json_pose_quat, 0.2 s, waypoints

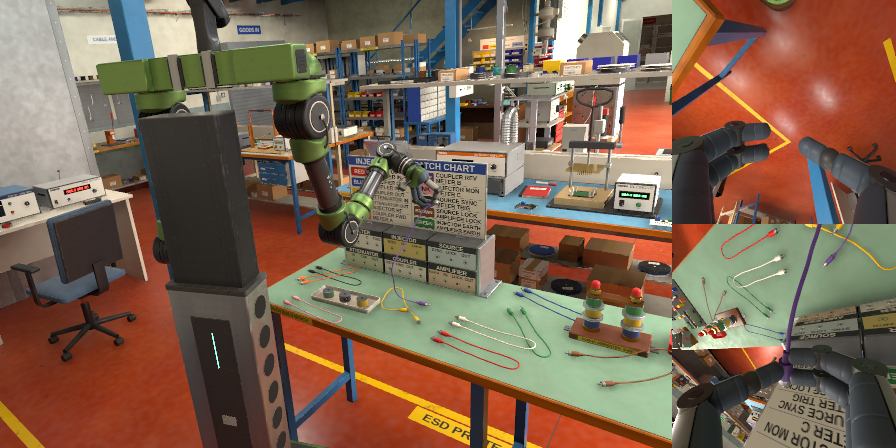R 427 -517 355, -3 -49 -87, 53 73 -43, 4, tips 0 -9 126, 12 12 130, -12 12 131. L 372 319 111, 25 12 -96, -43 90 1, 26, tips 0 22 129, 12 -21 131, -12 -21 131. Base. Camera -1085 -720 838, 89 33 -33, 32 -94 -9
{"right": {"position": [0.427, -0.517, 0.355], "rotation": [0.057, 0.271, 0.928, -0.250], "gripper": 0.004, "thumb": [0.000, -0.009, 0.126], "index": [0.012, 0.012, 0.130], "middle": [-0.012, 0.012, 0.131]}, "left": {"position": [0.372, 0.319, 0.111], "rotation": [0.135, -0.216, 0.967, 0.033], "gripper": 0.026, "thumb": [0.000, 0.022, 0.129], "index": [0.012, -0.021, 0.131], "middle": [-0.012, -0.021, 0.131]}, "base": [0.000, 0.000, 0.000]}

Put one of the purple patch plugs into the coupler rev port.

{"right": {"position": [0.435, -0.480, 0.286], "rotation": [0.071, 0.240, 0.950, -0.188], "gripper": 0.000, "thumb": [0.000, 0.009, 0.113], "index": [0.012, -0.005, 0.120], "middle": [-0.012, -0.007, 0.119]}, "left": {"position": [0.372, 0.319, 0.110]}}
